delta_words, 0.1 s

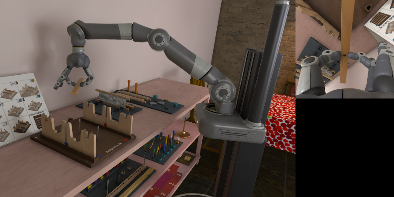R -336 342 1193, -1 100 1, -99 -1 -14, 17, tips 0 -21 157, 30 104 173, 0 19 159, -30 95 176. Base. Camera 543, 3 30 95, 100 -9 0

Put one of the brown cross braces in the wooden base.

R right 2 up 1 near 52 cw 9 tipleft 1 close 14t500510496i500501500m500483492r500500500
